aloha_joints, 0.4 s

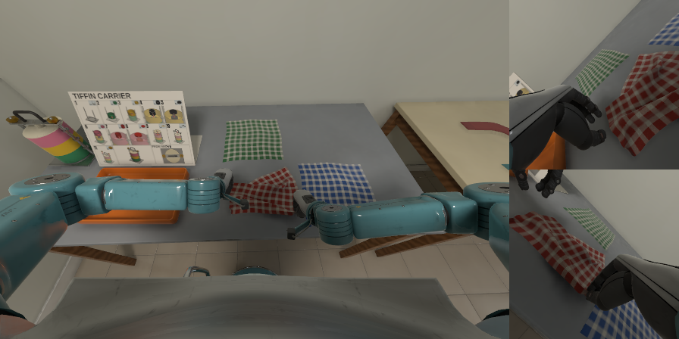R joints 60 46 -105 131 6 -80 96, 343 -144 54, 0 0 -100, 100 9 0, 0, tips 13 43 122, 17 54 124, 4 53 123. L joints 59 34 -91 123 14 -88 90, 400 92 91, 2 0 -100, -100 1 -2, 24, tips 13 -27 123, 23 -66 127, 3 -66 126. Torso joints 346. Base. Head 0 55. Camera 127 0 611, 57 0 -82, 0 -100 0
[1.029, 0.595, -1.592, 2.151, 0.250, -1.544, 1.574, 0.25, 0.013, -0.027, 0.123, 0.023, -0.066, 0.127, 0.003, -0.066, 0.126, 1.042, 0.802, -1.836, 2.285, 0.096, -1.392, 1.673, 0.00, 0.013, 0.043, 0.122, 0.017, 0.054, 0.124, 0.004, 0.053, 0.123, 0.346, 0.000, 0.000, 0.000, 0.001, 0.961]

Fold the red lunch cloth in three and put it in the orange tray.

[0.959, 0.537, -1.654, 2.104, 0.170, -1.555, 1.643, 0.24, 0.014, -0.028, 0.124, 0.021, -0.065, 0.126, 0.004, -0.066, 0.126, 1.044, 0.803, -1.836, 2.288, 0.097, -1.393, 1.672, 0.00, 0.018, 0.067, 0.111, 0.019, 0.038, 0.117, 0.005, 0.048, 0.120, 0.346, 0.000, 0.000, 0.000, 0.001, 0.960]
